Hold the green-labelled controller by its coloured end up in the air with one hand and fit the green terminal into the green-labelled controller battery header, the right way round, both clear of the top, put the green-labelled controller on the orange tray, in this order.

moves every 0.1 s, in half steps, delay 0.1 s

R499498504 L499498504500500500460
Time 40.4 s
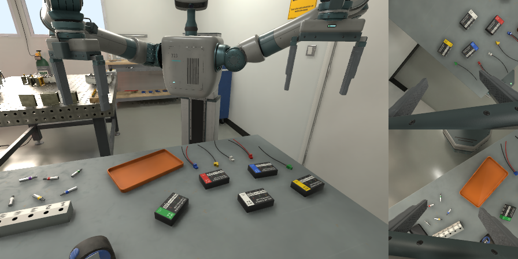C524 R423542386500600500593500464128e380488459 L583530388500600500407500536128e635468456

L499496508498498500460
L501494516496494503460
R498498502 L503492532491488506484
L506488548484484511500
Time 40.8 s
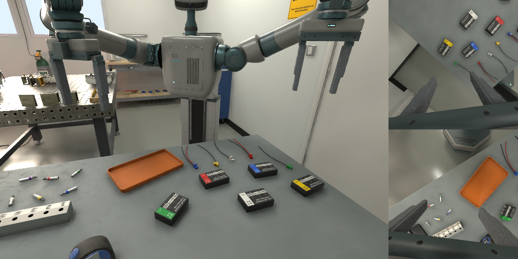C524 R423542386500600500593500464128e380488459 L583530389499600499406500534075e635469457

L507490554480482514500e560594544
L503492550480484516500e558620529
L500496545482486515500e547648502
L492498536484488515500e527668469
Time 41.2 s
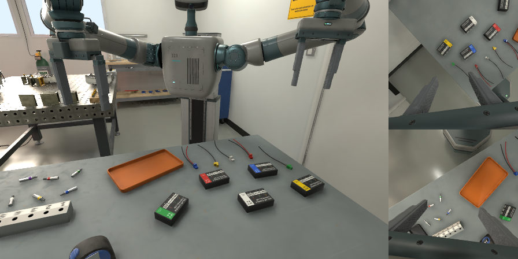C524 R423542387500600500593500464128e380488459 L584528397492599488403496526076e645483464

L485500529487494517500
Re504502497 L483504521487496517500e481686424
L483508519487496518500e477646447
L485512517487496518500e487604482
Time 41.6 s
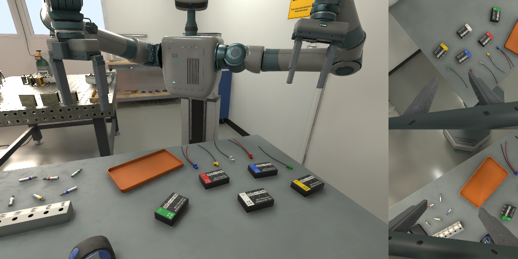C524 R423542386500600500593500464128e380488459 L582528401483596479403488523076e647513456

L476518514484500523500e492596503
L460526505481504530500e489608508
L441536490479510534500e488606514
L425544474480516536500e490594522
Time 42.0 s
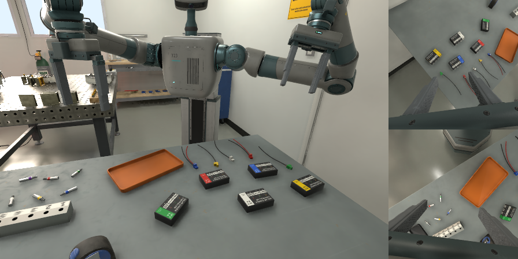C524 R423542387500600500593500464128e380488459 L577532402470590470406477525076e645531454

L412552460481520532500
L402556452482522527500
L395558443485522521500
L392558439489520516500e479522475
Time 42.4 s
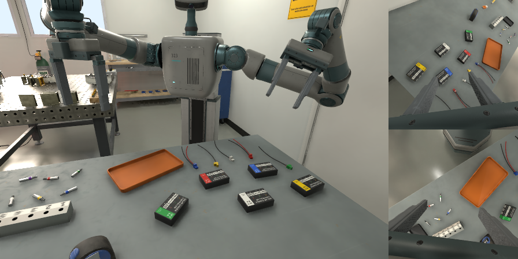C524 R423542386500600500593500464128e380488459 L564541395452581466414465537076e643545456

L392556437491518510500e479500461
L396554439495516505500e475486448
L403550442498514500500e466486435
L412546446499510496500e455496427
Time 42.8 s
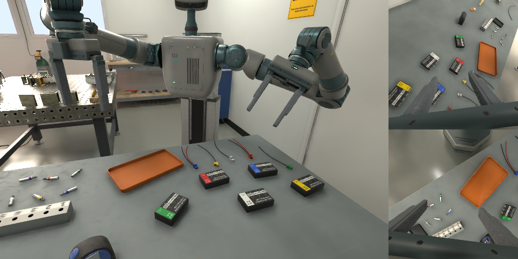C524 R423542386500600500593500464128e380488459 L547550385445577468420462547076e640546451

L414544448499508494500e437518417
L409546445500508490500
L401548442501508484500
L394550439505506479500
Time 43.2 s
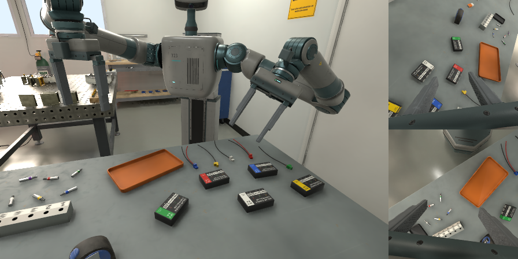C524 R423542386500600500593500464128e380488459 L533558376446579472422465551076e631547438

L390550438506504475500
L388548438507502470500
L390548440506502466500
L391546442508500462500e341482403
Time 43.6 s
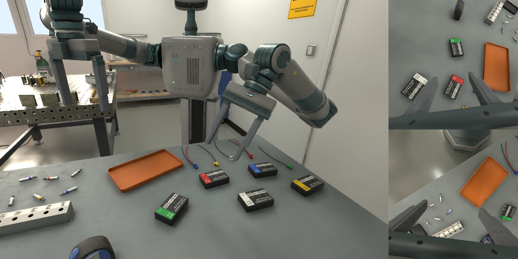C524 R423542386500600500593500464128e380488459 L516567365457587477419473552076e609554420

L395546443509498460500e347458411
L399546446509496458500e352438420
L408548451507494460500e355442434
L426554458506494464500
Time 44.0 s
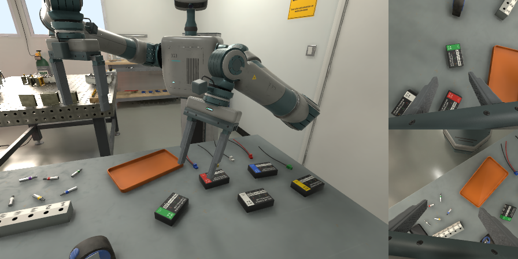C524 R423542386500600500593500464128e380488459 L498575356476596483414488550076e584549405

L446558471503496473500
L469554483501498484500
L485544493501498492500
L495528497
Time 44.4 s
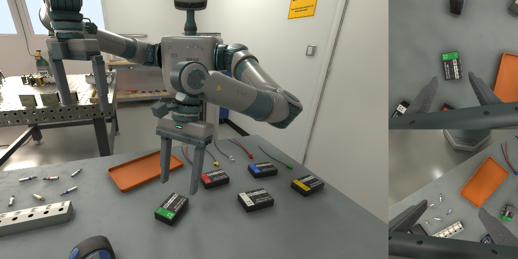C524 R423542386500600500593500464128e380487459 L490584351491598485413499549076e567545400

L498514500
hold
hold
hold
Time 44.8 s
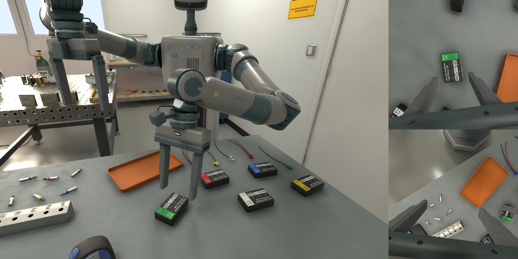C524 R423542386500600500593500464128e380487459 L489587351492599485412500548076e566547400

hold
hold
hold
L501494504
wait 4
L498502502
L498508502
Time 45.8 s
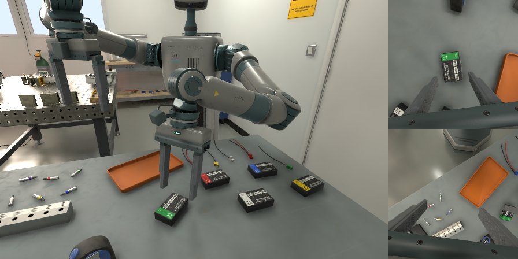C524 R423542386500600500593500464128e380488459 L490587351491598485412500548076e566547400

L498520502
L500528502
L500532502
L500534502
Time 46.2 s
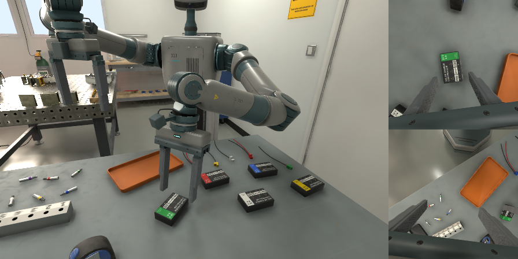C524 R423542386500600500593500464128e380488459 L489590351491598485412500548076e566548400

L500530502
L498522502
hold
L498504502
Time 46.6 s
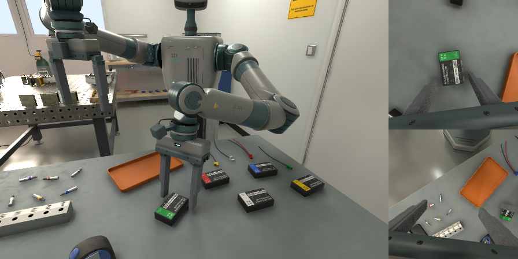C524 R423542386500600500593500464128e380488459 L489595351491598485412500548076e567551401

hold
hold
L500498502
hold
R501498504500500500460 L500498502500502498460
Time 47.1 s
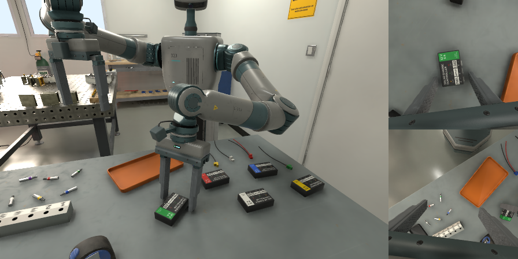C524 R423542386500600500593500464128e380488459 L489596351491598485412500548076e567551401

R501498504500500500460 L500498502500502498460
R501498504500500500460 L498498502500500500460
R498498502500500500487 L500498502500500500490
L500498502500500500490
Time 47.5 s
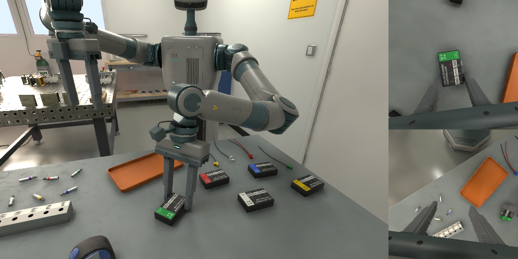C524 R423542387500600500593500464076e380488459 L489596351492599485413500549052e566551401

L500498502500500500490
R502500502 L501496504
R512504500501502496500 L501484504
R525512494503504491500 L499470504
R548526486506508485500 L496450513498502498500
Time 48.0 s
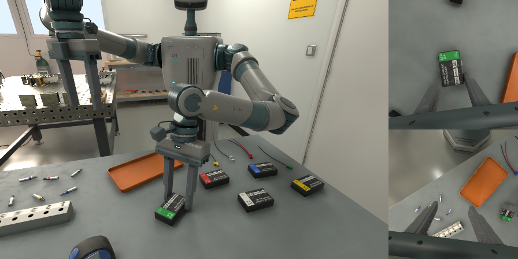C524 R423542386500600501593500464076e381488459 L489595351492599485413500549052e567551401

R571540478510510478500 L494436525495502497500
R594552470514514473500 L488432549491506495500e504456487
R607560463517516469500 L484436572486508492500e514440485
R615564462517518467500 L480446595484510489500e515424483
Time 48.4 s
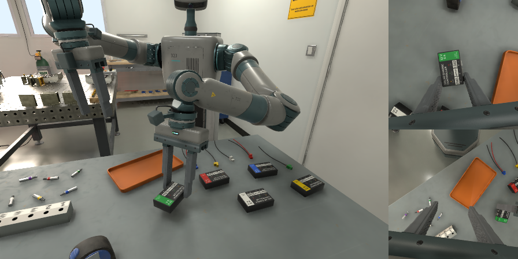C524 R433548383511599505591492459076e386493454 L488587354493598483413502550052e567547400

R615564462516518465500 L477456612483512487500e505410481
R609558463516518465500 L476464620483514487500e493400481
R602554466515518469500 L474468622483514487500e479390481
R588550481512514476500 L476470618483512487500e465396484
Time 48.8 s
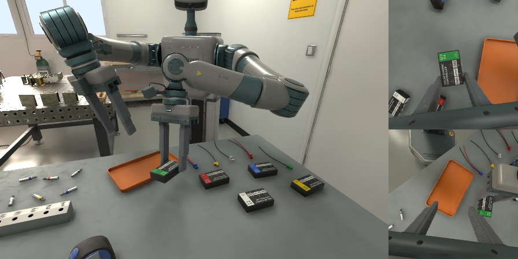C524 R451558376530594513584481449076e399504446 L485579369498596473417513554052e568533397

R575544497507510483500 L480472607486512488500e457400487
R555536513 L485476588488510490500e456426491
R540528522 L488482563492506491500
R531524525 L493490540e475462498
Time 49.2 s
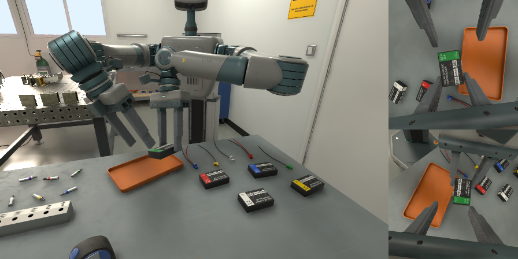C524 R464566374541589517578475442076e406512443 L481575386502593464422524558052e563518395

R527522528e487520504
R522518525
R520512523
R518512521
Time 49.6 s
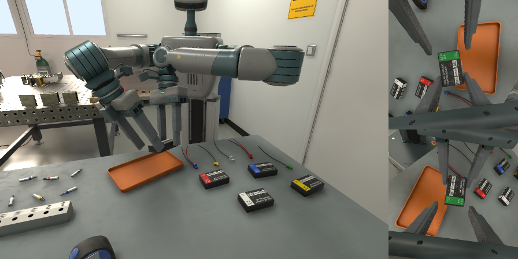C524 R469569377542589516577474442076e404514443 L481574391504593463423527558052e560512395

R513510516
hold
hold
hold
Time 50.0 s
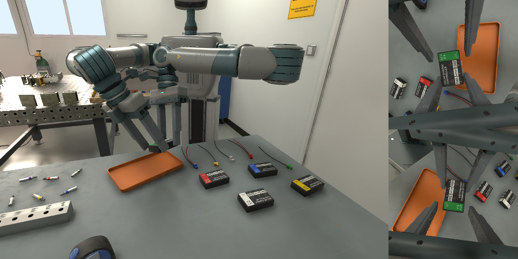C524 R472572380542589516577474442076e402516444 L481574391504593463423527558052e560512395

L498496502498500500500
hold
hold
R499498504
hold
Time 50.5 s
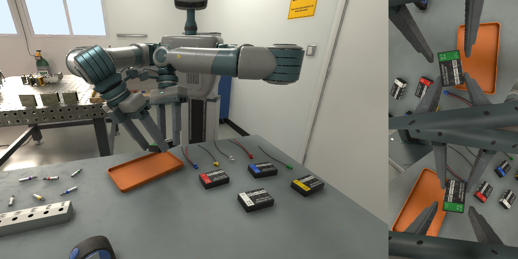C524 R472572380542589516577474442076e402516444 L480574391504592462423527558052e560512395

R499498504500500500460
R498498502500500498460
R498498502500500498460
R498498502500500500490
R499498504500500500490
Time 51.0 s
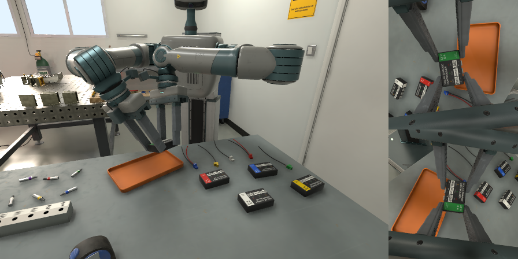C524 R472572380543589516577474442049e402516444 L480574391504592462423527558052e559511395

R499498504500500500490
hold
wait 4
L500498502500500500520
hold
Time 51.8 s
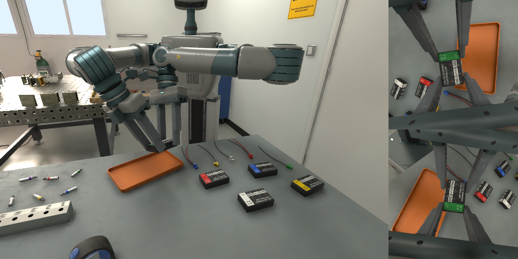C524 R472572380542589516577474442049e402516444 L480574391504593462423527558052e560511395

hold
R500496502
L499498504
L502494512
L507488519
L518478531e509480503
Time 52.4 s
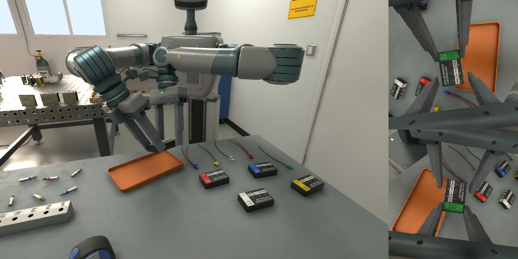C524 R472572380542589516577474442049e402516444 L481574391504593462423527558072e560511395

L527470542500498502500e519464505
L541470540500492502500e530460507
L554476531501486504500
R499496504500504502500 L564488509503480504500
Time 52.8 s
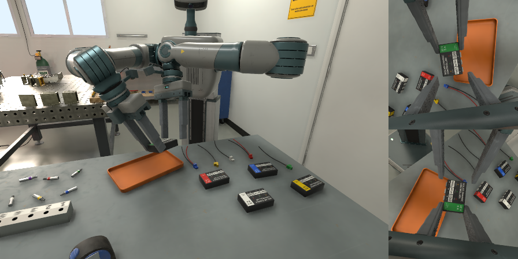C524 R472572380543589516577474442049e402516444 L484570396503593462422526558072e562507395

R499494506501510504500 L574498491503474506500
R495492509503518506500 L579506478503470508500
R494488513504526510500 L585510475503468508500
R493486515504534511500 L587512477503466508500
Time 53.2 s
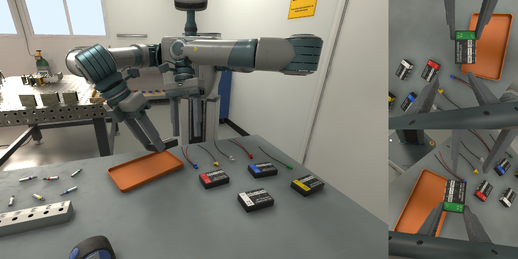C524 R472571380542590515575476438049e401516444 L496569396505593464415523547072e573506397

R493484517507540515500 L588512479503466508500
R491482518507544515500 L588512481503466508500
R491480518507544515500e485460509 L588512483503466508500e587512534
R491482518507544515500 L591512486501466506500
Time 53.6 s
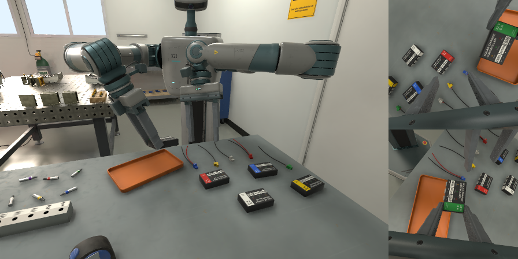C524 R470569382537592510562483423049e397511446 L510572392507594467407518531072e589510402

R491480518507544515500 L591512488501466506500
R491482520507544517500 L594512492503466508500
R491480520507544517500 L594512494503466508500
R489482520507544517500 L595512500503466508500
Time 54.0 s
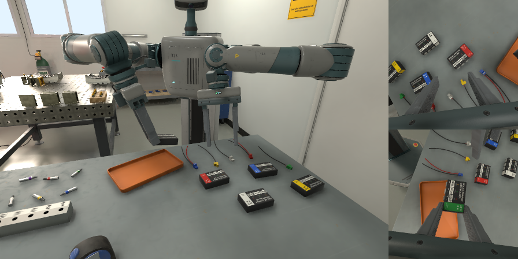C524 R469567384530595504542491410049e395505447 L524574389509595470402514513072e603511408

R489480520507544515500 L596512502501466508500
R489482520507544515500 L596510506501466508500
R489480520507544517500 L597510508503466508500
R489482520507544517500 L597512512503468508500
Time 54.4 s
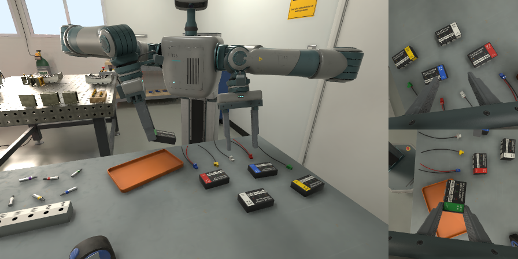C524 R468564387522597502519497402049e394498449 L540576389510596473401509494072e617514418

R489480520507546517500 L600512513503468508500
R489480520507546517500 L598512516503468506500
R490480522507544517500 L599510520501468506500
R490480522507544517500 L597510522501468506500
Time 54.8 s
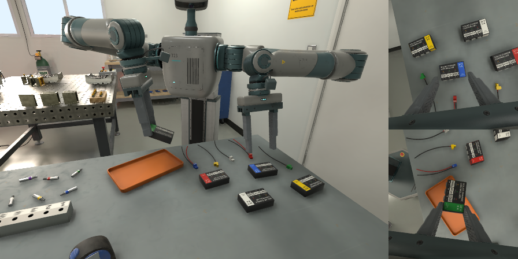C524 R466561390513599501494502400049e396492449 L556579390510597477403505477072e630516430

R490480522507544517500 L597510524501468508500
R490482522507544515500 L591516523503470508500
R492480522507544515500 L581524523503474506500
R490480522507544517500 L562536518503480504500
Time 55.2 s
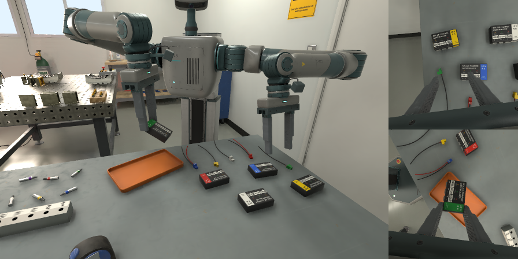C524 R465558393504600503469504405049e400486449 L572581393510597480408501460072e641516445

R490480522507546517500e533466501 L543544513500486502500
R490480522507546517500 L524544508
R490480522505544517500 L511536506
R492480522505542515500 L503522506
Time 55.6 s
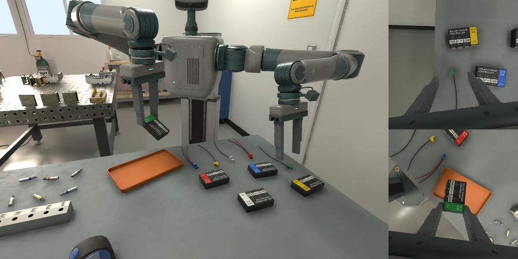C524 R463556396496600507446504416049e404481450 L580587395510598482412500452072e645517453

R489482520505538515500
R493486517504530511500
R496490515503522508500
hold
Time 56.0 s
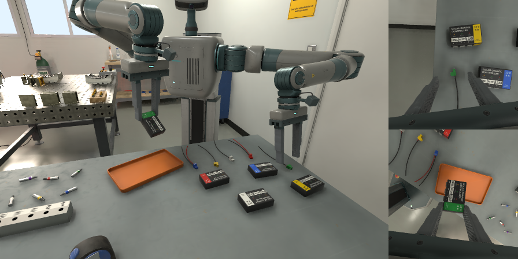C524 R462553399490599511429501429049e407477450 L581591396510598482413500451072e646517453

R497494507
hold
hold
hold
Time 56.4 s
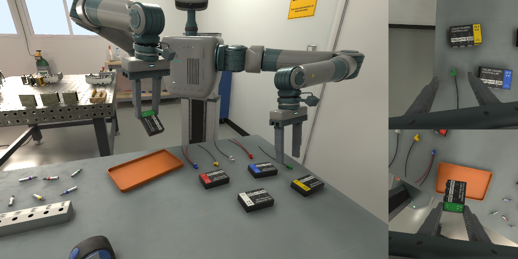C524 R462553400489599513425500433049e408476450 L581591396510598482413500451072e646517453

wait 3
R499496504 L498498500
hold
hold
R499498504
hold
hold
L498502502500500500464
L499508504500498500500
L499518504
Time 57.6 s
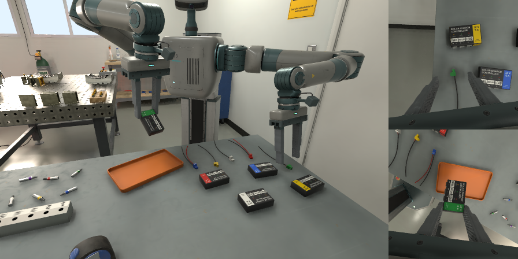C524 R462552400489599513425500433049e408476450 L581591396510598482413500451060e646517453

L499526504
L498526502
L498520502
L498512502
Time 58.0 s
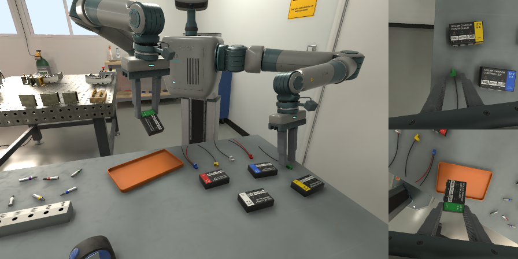C524 R462552400489599513425500433049e408476450 L580595396510598482413500451036e645518452

hold
L498500502
hold
hold
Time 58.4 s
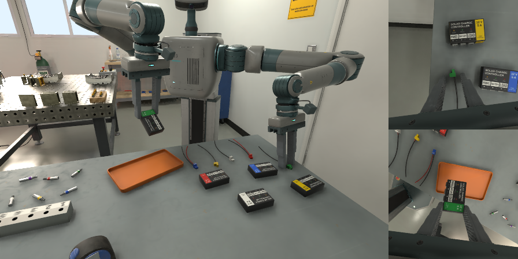C524 R462552400489599513425500433049e408476450 L580596396510598482413500451036e645518452

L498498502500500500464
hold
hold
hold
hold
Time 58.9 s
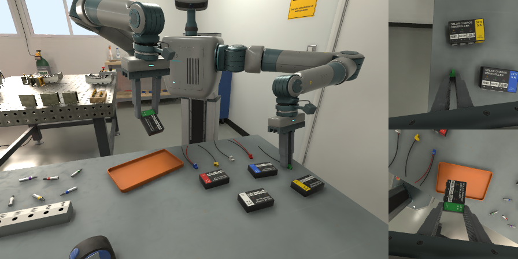C524 R462552400489599513425500433049e408476450 L580596396510598482413500450014e645518452

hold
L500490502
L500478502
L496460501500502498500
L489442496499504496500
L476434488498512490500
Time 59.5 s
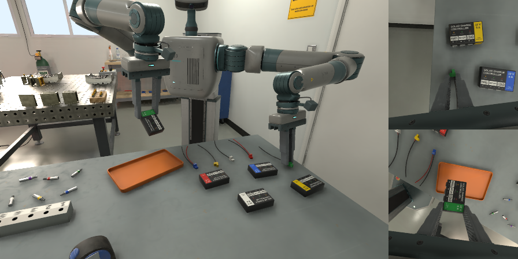C524 R462552400489599513425500433049e408476450 L580593396510598482413500451014e645518452

L461436476497520484500
L448446468496526478500e446494410
L437456462495532472500
L428464462495536470500
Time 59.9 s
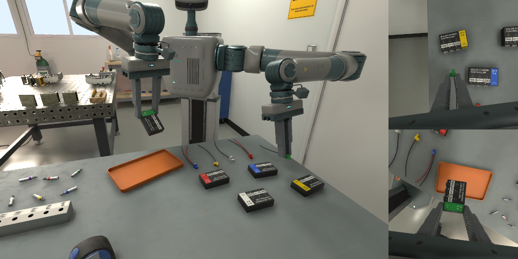C524 R462552400489599513425500433049e408476450 L574584392516596479408507461014e641517444

L423468467495538470500
L418468471495538470500
R499496504 L415468478495538468500
Re504504497 L412470485495538468500e395480406
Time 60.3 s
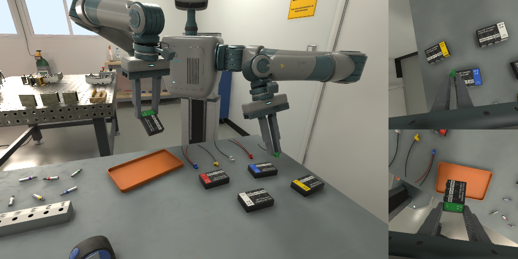C524 R462553400489599513425500433049e408476450 L562579386527592472404522480014e628517428

L407470492495540470500e392460413
L404468498495540470500e383440419
L401468505495538470500e373426424
L398468511495538470500e365412432
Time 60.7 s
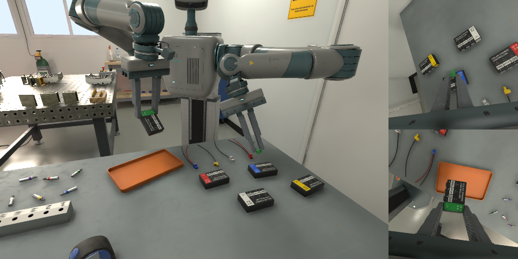C524 R462552400489599513425500433049e408476450 L547574384535586463407537500014e611511413

L396468518495538470500e350406441
L393466525497538470500e338396453
L390468531497538470500e322384468
L387468538497538470500e309380484
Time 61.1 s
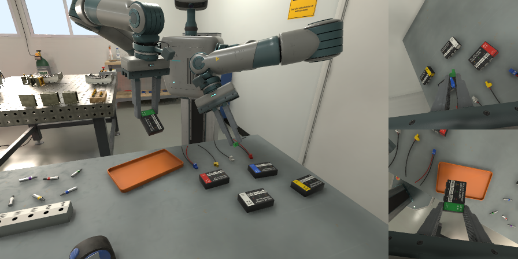C524 R462552400489599513425500433049e408476450 L530570386539579453417553518014e587497403

L384468544495538470500e299382502
L381468551495538470500e298398516
L380468557495538470500e304422528
L379470561497536472500e307428545
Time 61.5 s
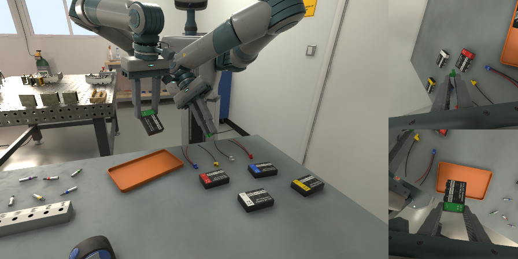C524 R462552400489599513425500433049e408476450 L512565393541570442432566533014e555478401

L379472565497536472500e316444554
L383474563498532476500e330448564
L391476551496528478500e353454568
L406482530497522484500e388468558
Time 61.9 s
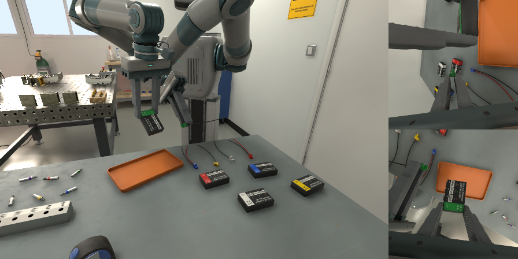C524 R462552400489599513425500433049e408476450 L492560402539563433451576543014e525467409

L424488509498516490500e428486539
L446494493
L465496486
L480498487
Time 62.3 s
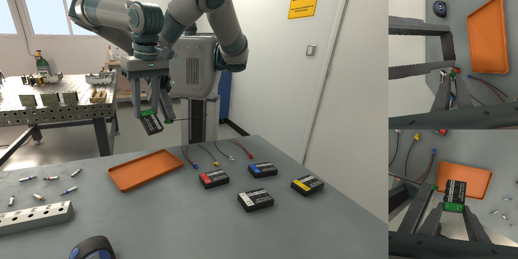C524 R462552400489599513425500433049e408476450 L480559404537560429459579546014e510463417

hold
hold
hold
hold
hold
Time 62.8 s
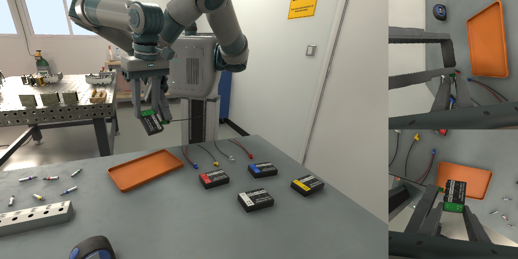C524 R462552400489599513425500433049e408476450 L478559402536560429459579546014e510463417

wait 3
L503498504
hold
hold
L500498502500500498500
hold
hold
